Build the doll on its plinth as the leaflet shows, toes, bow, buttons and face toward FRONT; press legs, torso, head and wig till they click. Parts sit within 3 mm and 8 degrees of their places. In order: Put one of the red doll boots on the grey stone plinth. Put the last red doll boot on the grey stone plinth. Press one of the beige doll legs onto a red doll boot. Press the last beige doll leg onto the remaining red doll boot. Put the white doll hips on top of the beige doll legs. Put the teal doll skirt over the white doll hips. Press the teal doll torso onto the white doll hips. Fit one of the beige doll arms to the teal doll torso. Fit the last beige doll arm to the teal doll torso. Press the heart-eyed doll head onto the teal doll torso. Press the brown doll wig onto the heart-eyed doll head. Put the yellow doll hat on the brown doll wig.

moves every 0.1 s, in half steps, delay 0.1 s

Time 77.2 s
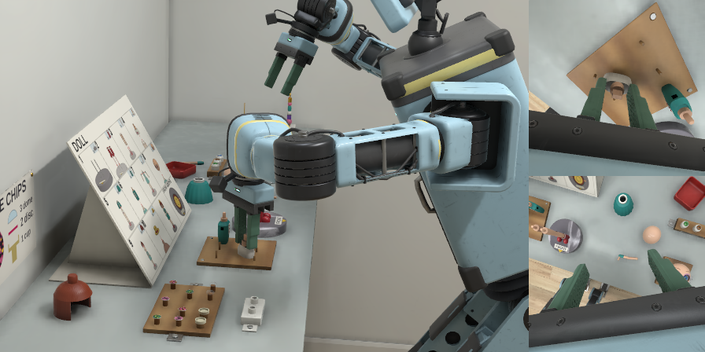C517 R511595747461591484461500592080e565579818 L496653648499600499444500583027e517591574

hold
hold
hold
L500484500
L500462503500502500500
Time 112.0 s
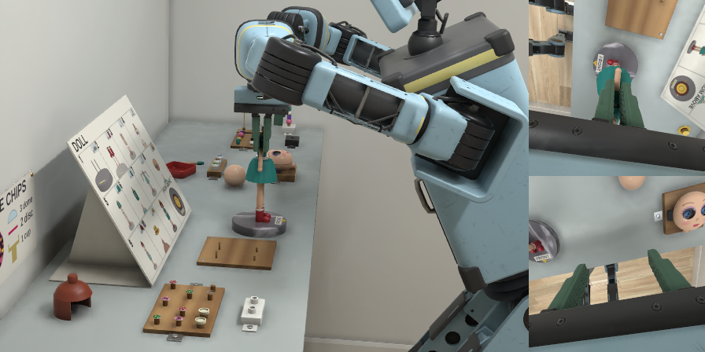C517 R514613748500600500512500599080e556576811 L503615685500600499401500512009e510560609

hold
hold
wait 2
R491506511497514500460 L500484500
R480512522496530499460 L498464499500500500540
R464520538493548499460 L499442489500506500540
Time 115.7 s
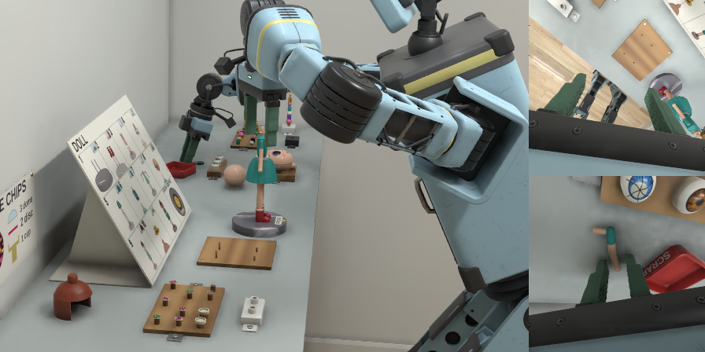C517 R455660809471595490532499405024e547598805 L501596633500600500461500592080e529563565

R500500500
R501500498500500500476
hold
hold
hold
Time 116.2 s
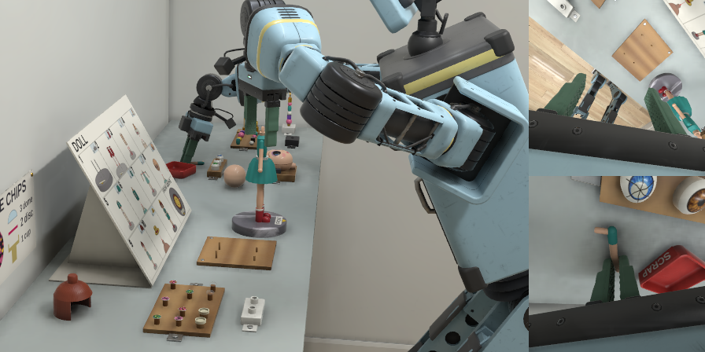C517 R455660809471595490532500405008e547598805 L501596633500600500461500592080e529563565

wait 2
R499484502 L499484507501496498460
R500464500 L499472517501488496460
R507440491497508498500 L500480551502466488460
R517430478489516494500 L501500588505442481465
R531444458482530491500 L501512614506426474500e457478576
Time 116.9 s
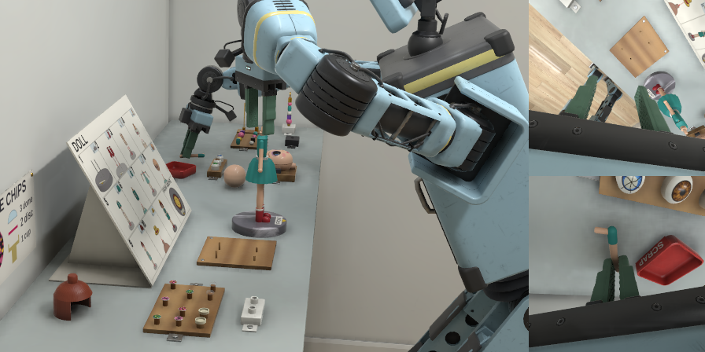C517 R456652809471595490529498404008e548595806 L501592638504600501449501586044e526561570

R543470442476542486500 L500516625507418472500e460482578
R547482435471546485500 L499516630507416472500e464490577
R548484433471546485500 L498516631507416472500e469496575
R547486435471546485500 L498516631507416472500e475498570
R547486435470548483500 L496516633510414472500e480498566
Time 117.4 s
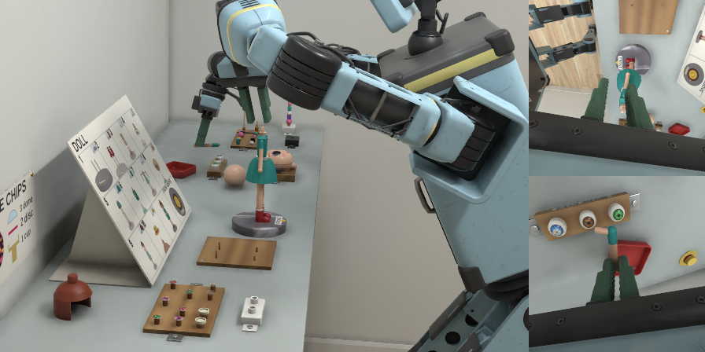C517 R466643794476595478492476403008e557591813 L501596672523596518406517529024e515557592

R547486435470548483500 L495516632510414472500e484498564
R547486435471548485500 L493514630508414473500
R547486435471546485500 L492516629507414472500
R547486435471546485500 L490516628508416473500
R543484437471548485500e533492516 L489520619509422476500
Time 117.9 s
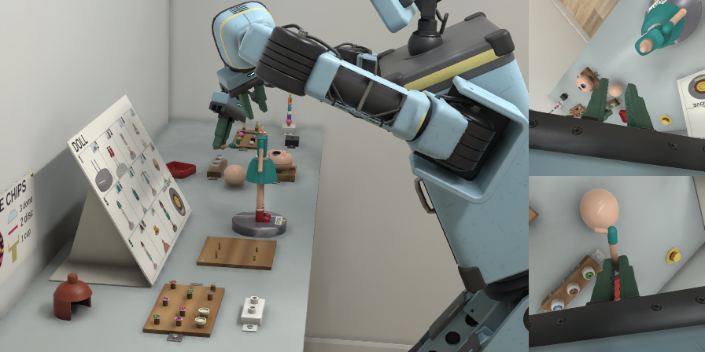C517 R479639775476590463447456427008e566591818 L500600709522587543421542455024e511556612

R544484435471548485500 L490528605507430478500
R544484435471546485500 L493542573505450484500e504496552
R543484437471546485500 L495552542503472493500e502502532
R543486437470546483500 L496550517502486497500
R541486438471544485500 L498542506
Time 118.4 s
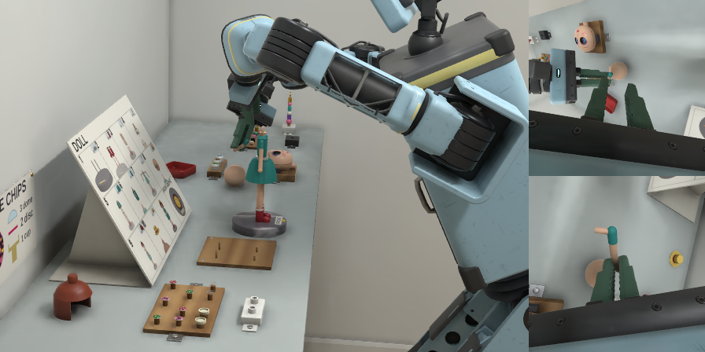C517 R492634756468581452415452477008e577590823 L499612733509582556465556425024e512555629

R533486452477536487500 L499522502502498501500
R525490466485526490500
R512496482491514495500 L500500500500500500500
hold
L500500500
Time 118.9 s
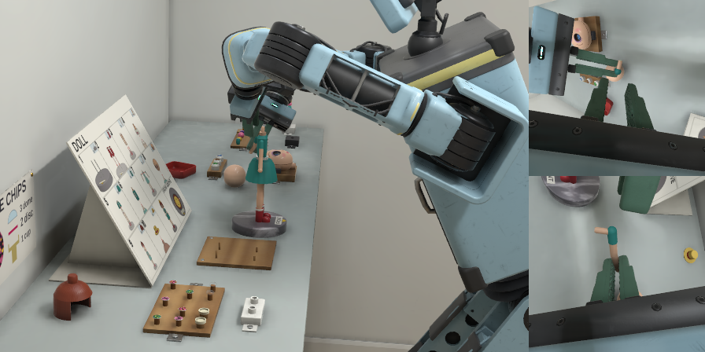C517 R498632746461576448409458506008e579590824 L498616734509582557466556425024e512557629

hold
L500500500
L505510507
L509524515498498499500
L508534522
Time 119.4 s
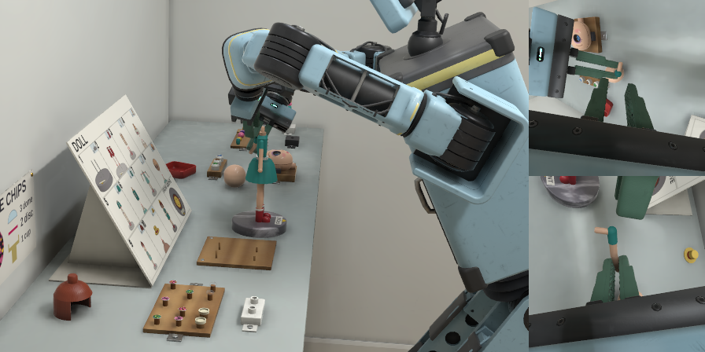C517 R498632746461576448409458506008e579590824 L499617735509582557466556425024e511557630

L506536525500498500500
L505532522
L503522515
L501512508
hold
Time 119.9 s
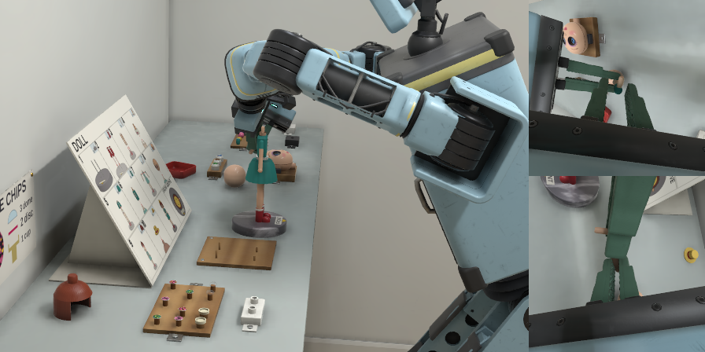C517 R498632746461576448409458506008e579590824 L501625740508582557467556424024e511561636

hold
L501500498500500500476
hold
hold
hold
hold
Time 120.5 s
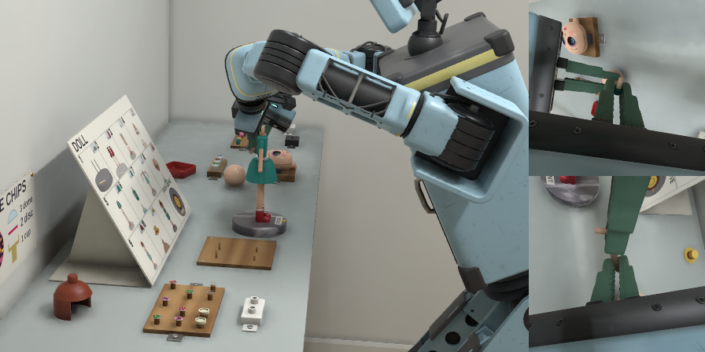C517 R498632746461576448409458506008e579590824 L501626740508582557467556424009e511561636

hold
R502500501500502500514
hold
R500500500
hold
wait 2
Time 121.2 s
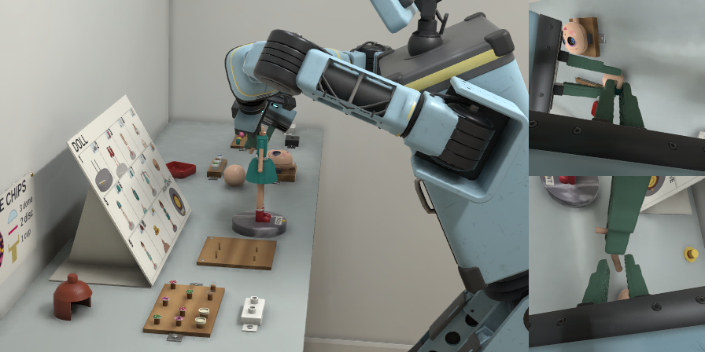C517 R498632746461576449409458507022e579590824 L501626740508582557467556424009e511561636

R507488508
R512474517
R517454524 L500500500
R519436528501500496540 L500500500500502500500
R526420531505502484540 L502496491498510503500
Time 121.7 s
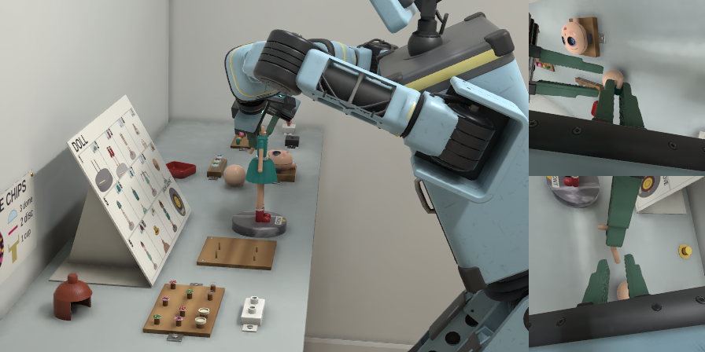C517 R502622751462577449409459507029e585588825 L501626740509582557467556424009e511561636

R533406532508506471540 L504492483494520508500
R539402534509508463537e479460494 L508486468487534513500
R543402537510508459500e473456489 L511480455481550518500e499496494
R541416535508506461500 L510474446477562523500e505486494
R538436530507506465500 L510472439476568524500
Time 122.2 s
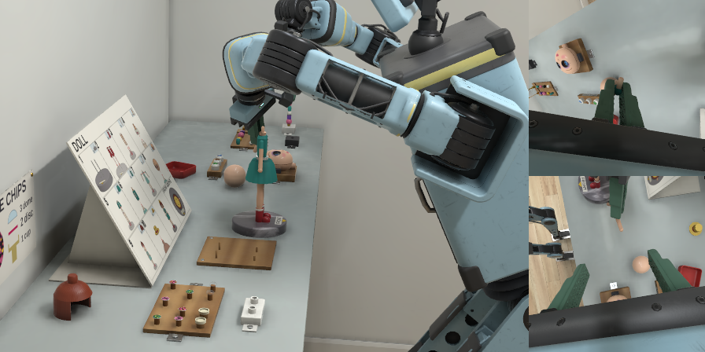C517 R512598759483588455401486510080e582580824 L502622732514589543438542434009e511560634

R523476519506504477500 L511466438474570526500
R508514506 L510468436474570526500
R502520501 L510470436474570526500
L507470439474568526500
R500502500 L504482444478560524500
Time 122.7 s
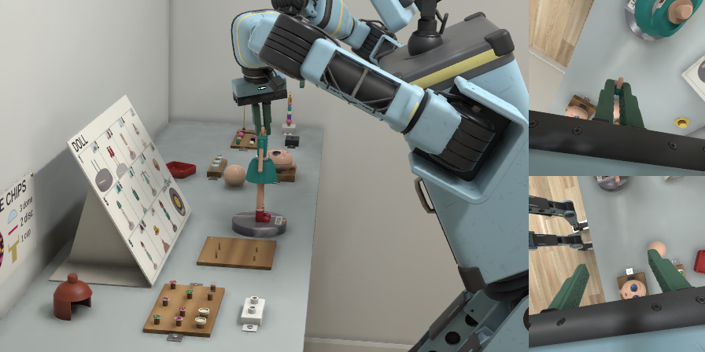C517 R516595762495591458401500512080e579577823 L505613714509599512402511483009e513554633

L502500453483548518500e510478487
L502516468490528510500
L500524484
L499516494
hold
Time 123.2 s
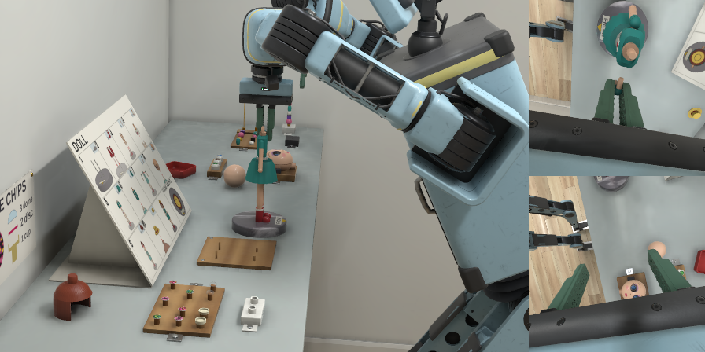C517 R516595762495591458401500512080e579578823 L505615705500600500401500512009e515549630

hold
hold
L499500492
L498498483498500499500
L498498483
L498500486
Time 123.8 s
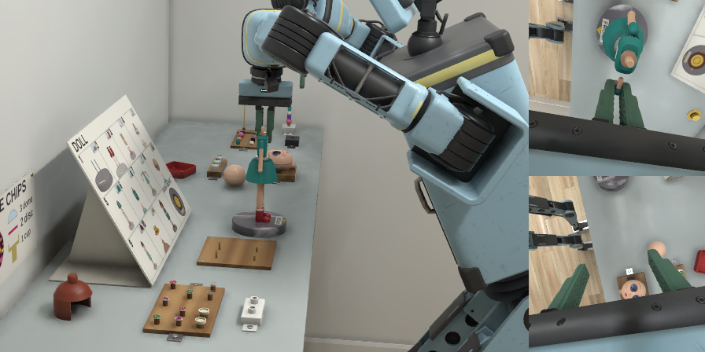C517 R516595762495591458401500512080e579578823 L505615703500600500401500512009e515550628

R500500500 L498500486
L499500489
L501500493
L500500497
hold
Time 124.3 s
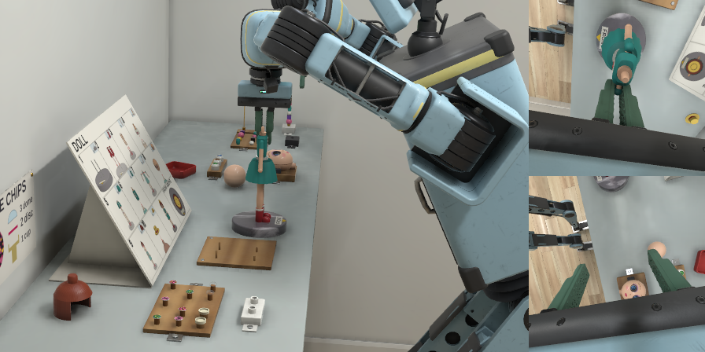C517 R516595762495591458401500512080e579578823 L504615700500600499401500512009e514549625

hold
L500500497
L499500494
L499500494
hold
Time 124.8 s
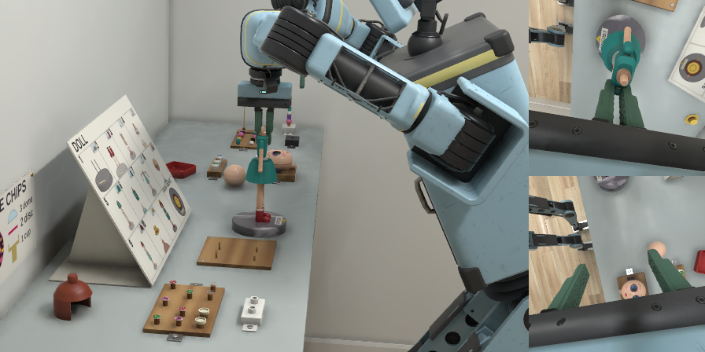C517 R516595762495591458401500512080e579578823 L504615699500600499401500512009e514549625

hold
L500500500
hold
hold
L500500500500500500510
L500500500500500500508
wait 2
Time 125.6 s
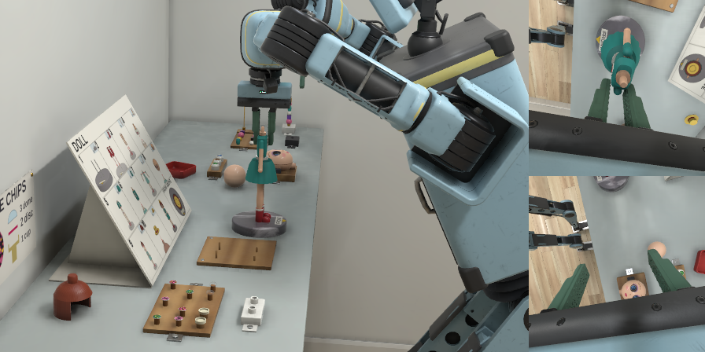C517 R516595762495591458401500512080e579578823 L504615699500600499401500512018e514549624

hold
hold
R493510499504490501495 L500482500
R484524500507478503500 L500460500
R473544502512460507500 L498434493500504500500
R465558505515446510500 L499416482500512500540
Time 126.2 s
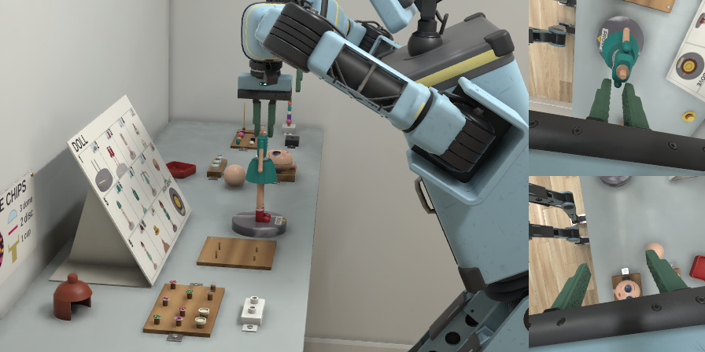C517 R514599762498592461400497500075e576578822 L504609699500600499401500512017e515548624

R456572503518434512500e449508480 L497422446500538500540e514474450
R451578504522426515500e448506476 L496442409500562500540
R446580503523424516500e447512473 L494466385500578500540
R445580505523424516500 L495484375500584500532
R445580505523424516500 L496490374501588498500
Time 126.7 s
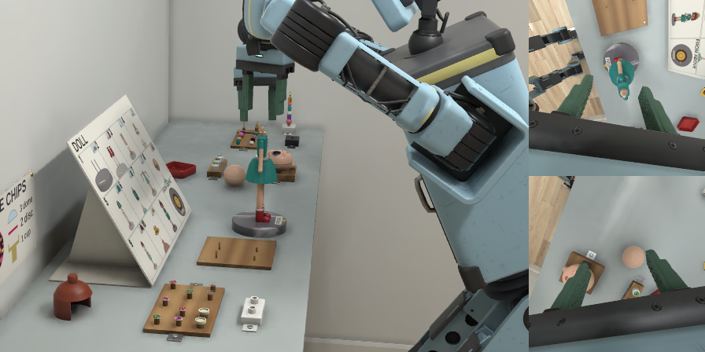C517 R501619764506598481422492437075e563581816 L503593677500600499419500559070e518544606

R448580504523428516500 L494492373501590498500
R456570503518442512500 L494490373500588500500
R470562502514460508500 L497492375500586500500e539540403
R486548502506480505500e493514497 L496500389500576500500
R496534502500494503500 L497510411500562500500
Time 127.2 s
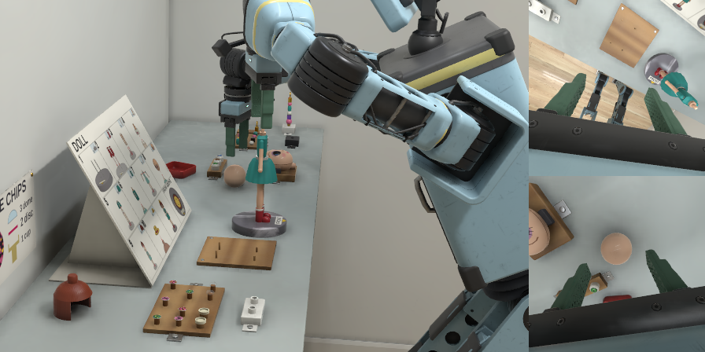C517 R489640765501600500466500406075e552587810 L502591643500600501489499599080e524555575

R499514502 L497522449499536502500
R500508500500500500500 L499532482497514500500
L500522497498504499500
L500508500
hold
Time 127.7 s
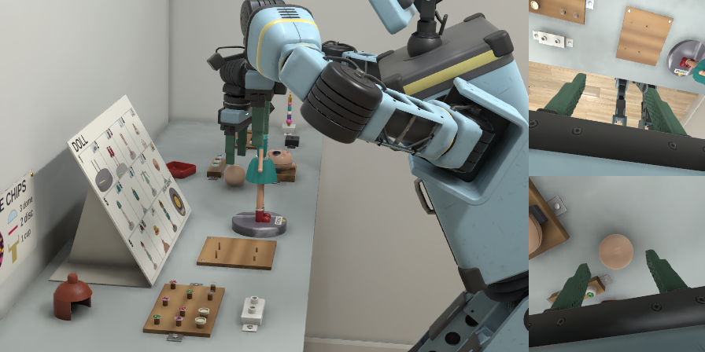C517 R489643765500600500467500406075e552589810 L501596633500600500512500599080e529563565

hold
R499506502500508500500 L499500502
R498516503500516500500
R498532503500516500500
R499544502500510500500
R500544500
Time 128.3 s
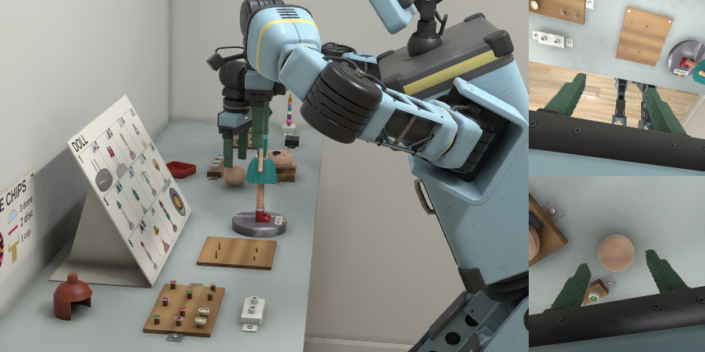C517 R489647766500600500459500409075e552590810 L501596633500600500512500599080e529563565

R501538498
R500530500
R500522500
R500512500
hold
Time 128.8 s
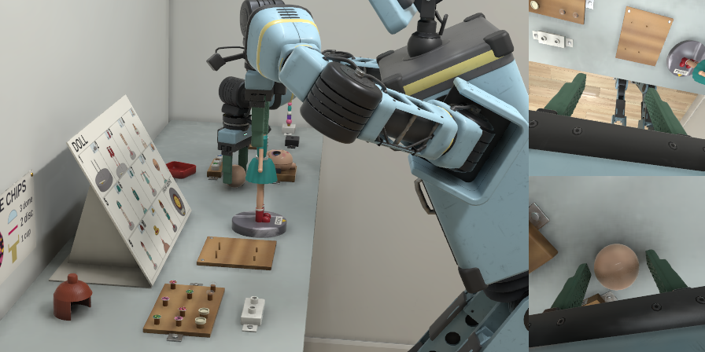C517 R489656766500600500457500410075e552594810 L501596633500600500512500599080e529563565

hold
R500500500500500500460
R500500500500500500460
R500500500500500500460
R500500500500500500460
R500498500500500500490
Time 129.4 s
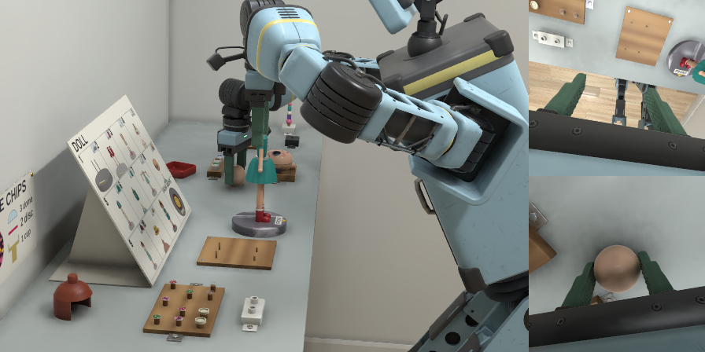C517 R489657766500600500457500410055e552595810 L501596633500600500512500599080e529563565

R500498500500500500490
R500500500499500502490
hold
hold
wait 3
R500484500
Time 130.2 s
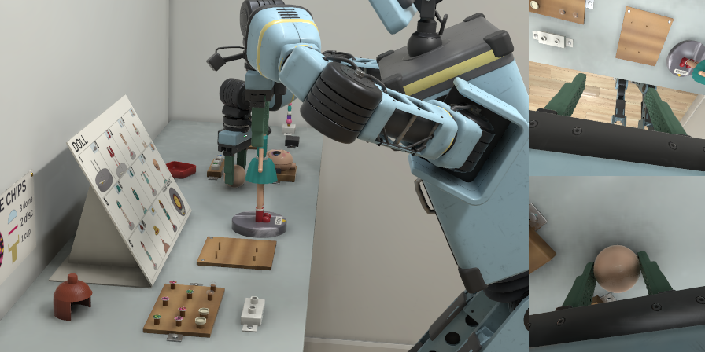C517 R489657766500600500457500409055e552595810 L501596633500600500512500599080e529563565

R500466500500498500500
R500454497500484500500
R499454494501464498500
R497468490501442498500
R496488486501424498500e491488493
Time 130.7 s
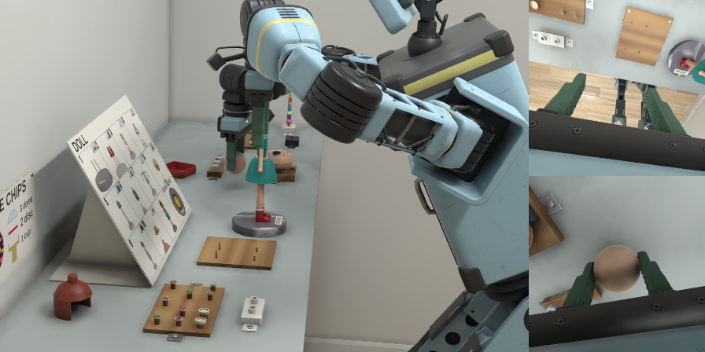C517 R489647765500600500476500403055e552591810 L501596633500600500512500599080e529563565

R497498485500416500500
R497498485500414500500
R497500485500414500500
R497498485500416500500
R497498485500416500500
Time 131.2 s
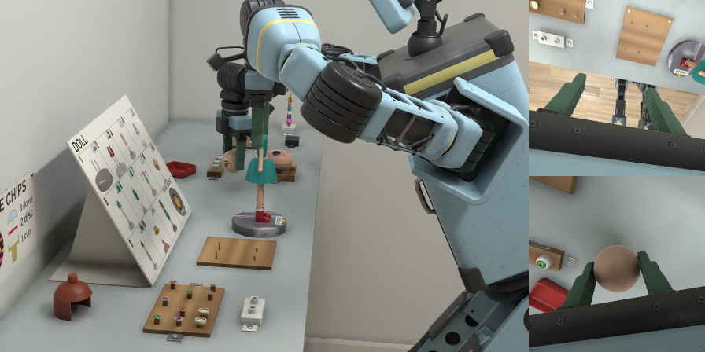C517 R488646761500600500553500415055e550590808 L501596633500600500512500599080e529563565

R497498485500414500500e491494493
R497498488500416500500e493492492
R496496486500416500500
R497498485500414500500
R498502486500414500500
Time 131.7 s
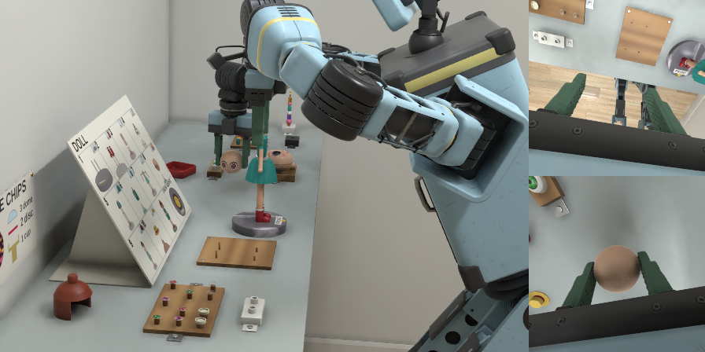C517 R487645757500600500598500480055e547589806 L501596633500600500512500599080e529562565

R496496486500416500500
R497496485502416501500
R497498485502414501500
R497498485500414500500
R497498485500414500500e491492493
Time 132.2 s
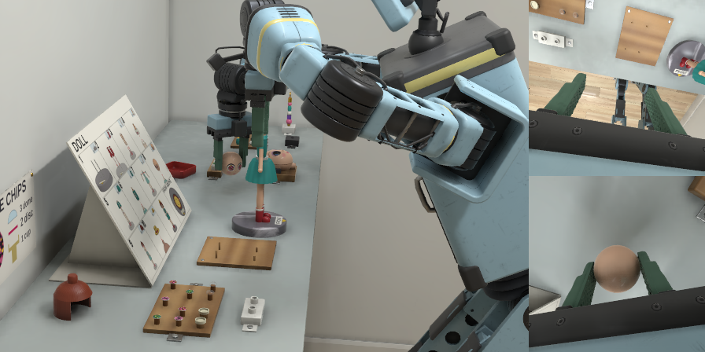C517 R486645752500600500582500558055e545590803 L501596633500600500512500599080e529563565

R498498486500416500500
R497496488500422500500
R496496489500430500500
R497500490500448500500
R499500494502466501500
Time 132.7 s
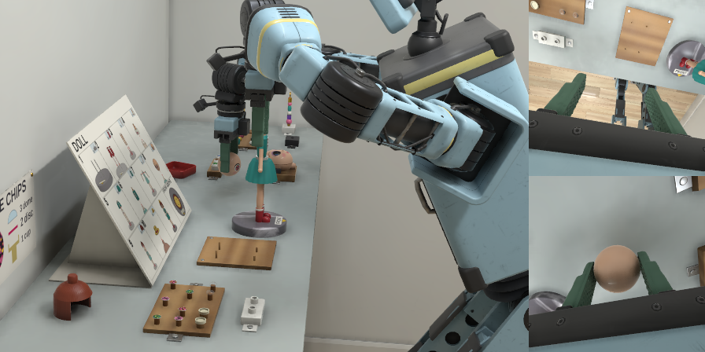C517 R485644749500600500522500597055e543589801 L501596633500600500512500599080e529563565

R500500497502482501500
hold
hold
B499500500
B491500500
B476500501
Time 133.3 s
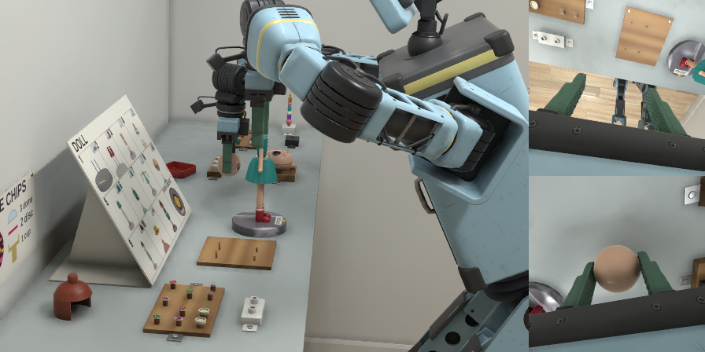C517 R485644748499600500511500599055e542589801 L501596633500600500512500599080e529563565

R506496499500500500500 B461500501
B451500501
B448500501
B453500502
B465500501
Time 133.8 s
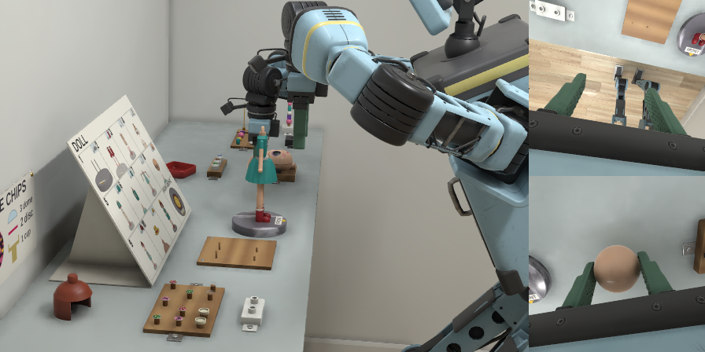C517 R506644745500600500511500599055e562589798 L523596631500600500512500599080e550563563

B482500500
hold
hold
hold
hold
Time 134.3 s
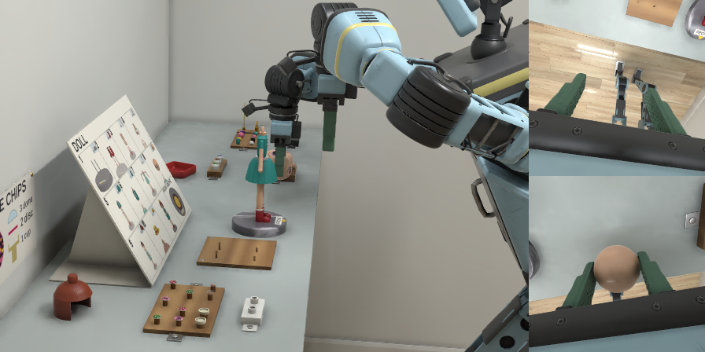C517 R515644744500600500511500599055e572589797 L532596629500600500511500599080e560563561

hold
hold
hold
R496488489 L494504513501500508495
R496472476 L491508531502500520500
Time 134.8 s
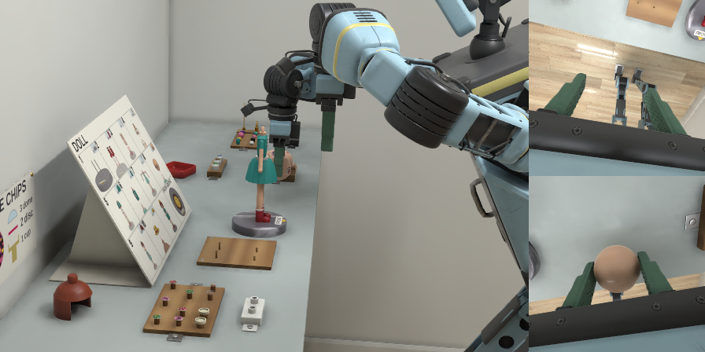C517 R515644744500600500511500599055e572589797 L532596629500600500511500599080e560563561

R491452457 L482516552502500532500
R487436443 L474520568503500544500
R482422429 L470522579506500551500
R483414422 L469522583507500552500e471486549
R482410419 L471522584506500553500e468484556
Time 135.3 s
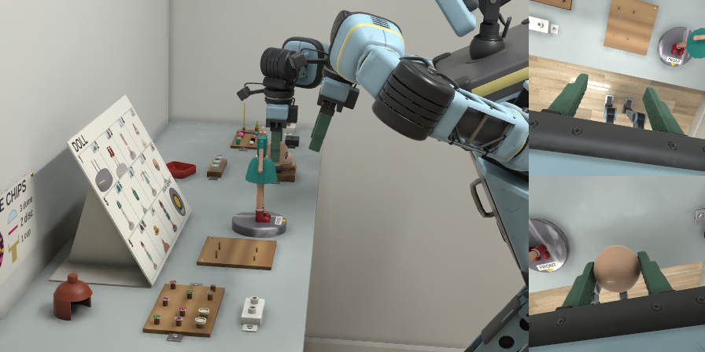C517 R512630731500600500511500599055e565583788 L526600645467594503511501599075e555562568

R481410418 L471520584505500555500
R482412419 L471518584506500553500
R481412421e481444415 L472516583506500553500
R481412421e490426407 L474516584505500555500
R481420424e496436405 L475514582506500553500
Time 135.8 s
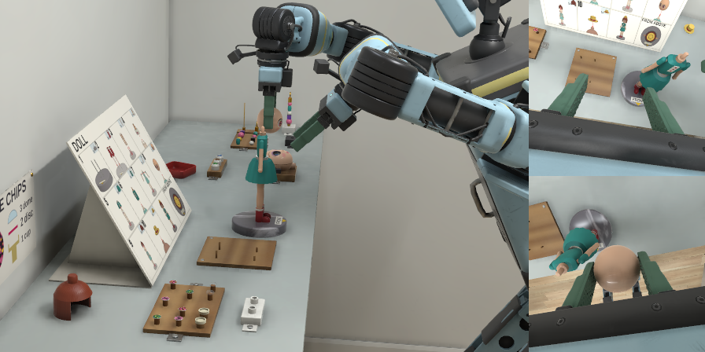C517 R507605709500600500510500599055e556569766 L518605668425566508511501599075e545559589

R485448432e496466418 L478514579507500552500e477508615
R488486447e495492439 L478514572505500548500e492494616
R492512471e495504471 L484506559503500538500e503482599
R497530490 L490504538503500525500e509482572
R501522498 L495502519502500514500e507488539
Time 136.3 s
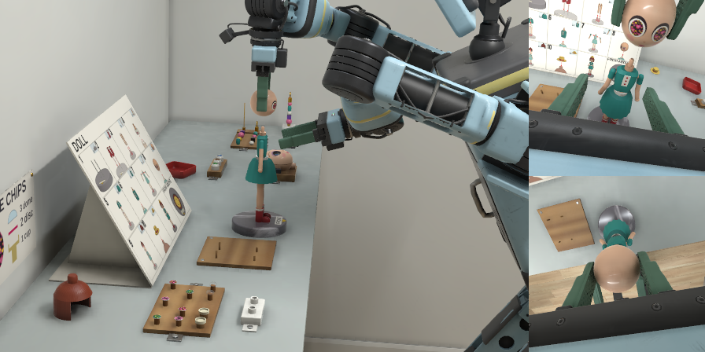C517 R503594693500600500511500599055e555561747 L513609688404527510511500599075e541559619

hold
hold
hold
L489498501e503494500
R499500502 L478498503e507482501
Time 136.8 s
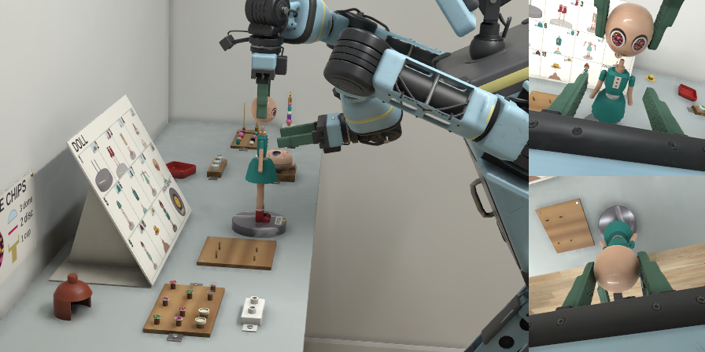C517 R503597692500600500510500599055e554562748 L512609691403521511511500599075e542558624

L472500503500502500500e508478499
L470500502e507486501
L470502502
L473506504
L475506503
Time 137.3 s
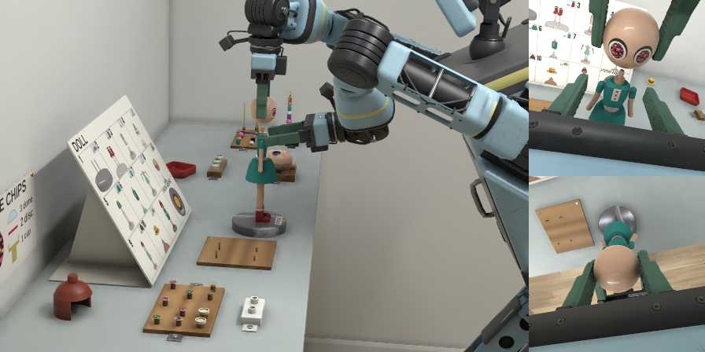C517 R503597693500600500510500599055e554562748 L505609692403520511512500599075e543554624

L479506501
hold
L497500500
hold
L500500500500500500486
L500500500
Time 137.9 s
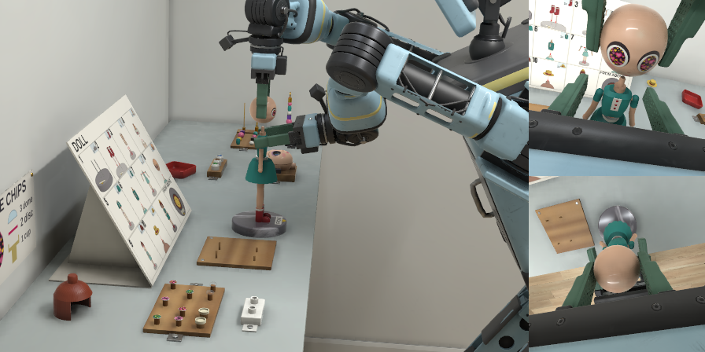C517 R503597693500600500510500599055e554562748 L500610692403521511512500599075e543555624

hold
hold
hold
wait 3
R500506500500500497500
R502512501500498497500
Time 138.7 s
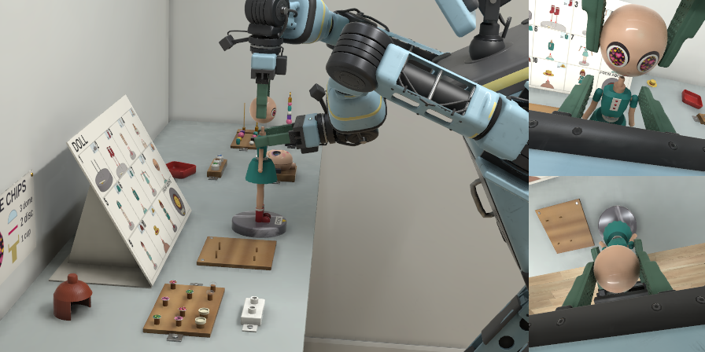C517 R503597693500600500510500599055e554562748 L500610692403521511512500599061e543555624

R502512501
R500510500
R500512500
R500512500
hold
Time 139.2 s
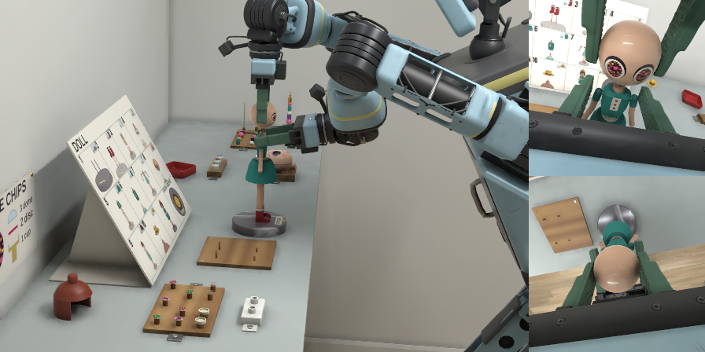C517 R503600693501600500510500600055e554564748 L500610692403521511512500599061e543555624

hold
R500504500
hold
hold
R500508500
R500514500
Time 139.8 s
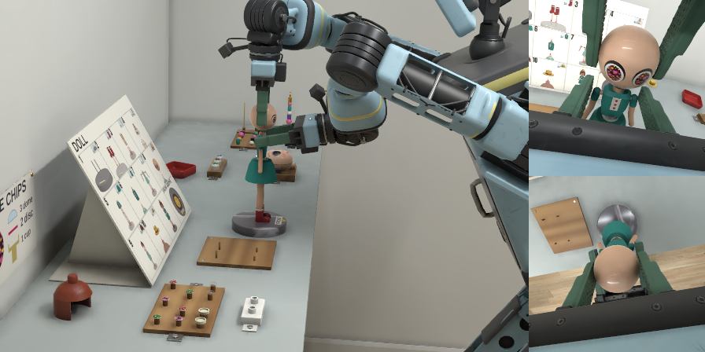C517 R503601693501600500510500600055e554564748 L500610692403521511512500599061e543555624

R500518500
R500522500
hold
hold
R500504500
R499496502
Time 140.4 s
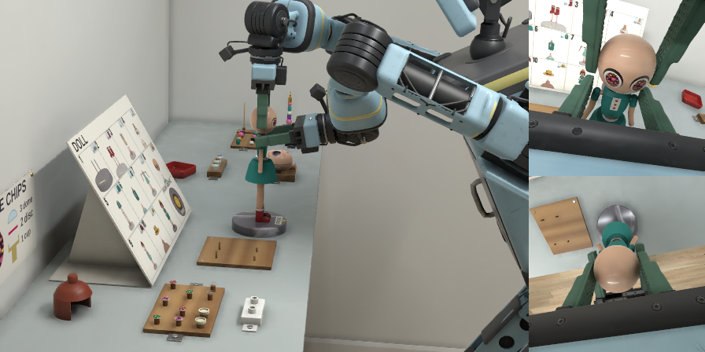C517 R503603693500600500510500600055e553565749 L501610692403521511512500599061e543555624

hold
R500494500
R501496498
hold
hold
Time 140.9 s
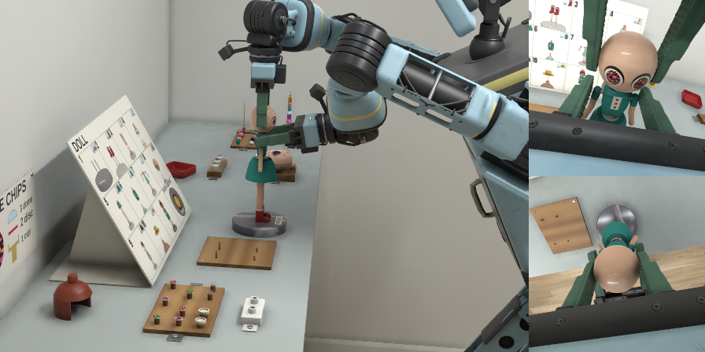C517 R503602693501600500510500600055e553565749 L500610692403521511512500599061e543555624

R500502500
R500504500
hold
R500502500500500500512
hold
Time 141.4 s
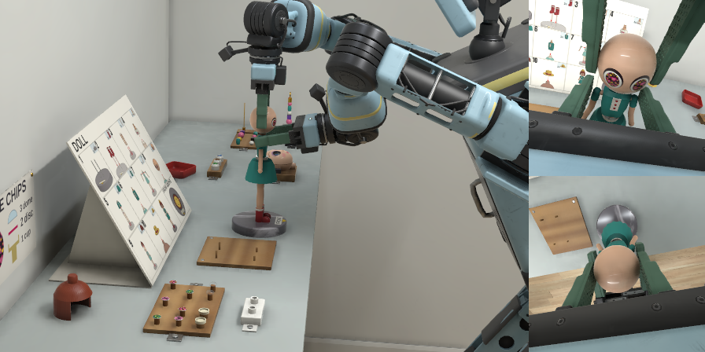C517 R503603693501600500510500600055e553565749 L500610692403521511512500599061e543555624

R500500500
hold
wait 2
R500484500 L500500500500500500512
R500466500 L503500500
R499442502 L517496498
